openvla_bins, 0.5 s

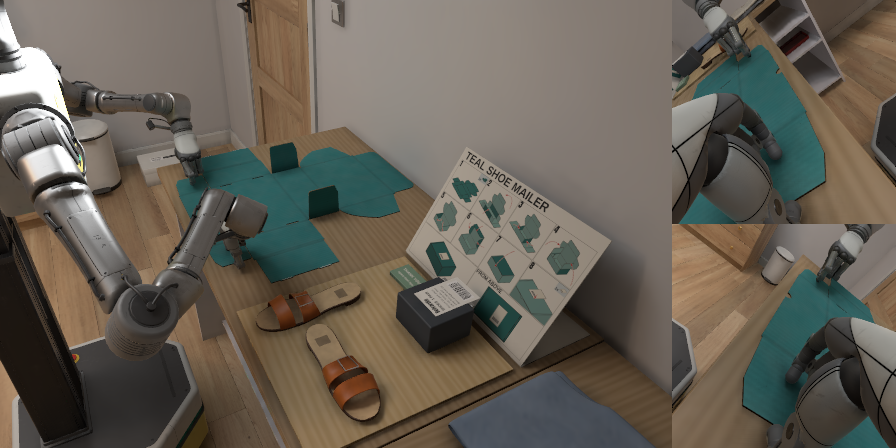R -260 83 1367, -3 77 64, -45 -58 68, 29, tips 15 19 122, 17 82 124, 6 47 80, -11 43 72. L -452 -135 1681, 4 86 51, -45 -44 78, 29, tips 15 -19 122, 16 -82 124, 6 -47 81, -11 -43 72. Base. Camera 857, 0 -82 -57

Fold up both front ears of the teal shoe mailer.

124 118 131 128 128 128 47 128 128 128 128 128 128 128 128 128 128 128 128 133 127 117 128 128 128 45 128 127 127 128 128 128 128 128 128 128 128 128 128 128 128
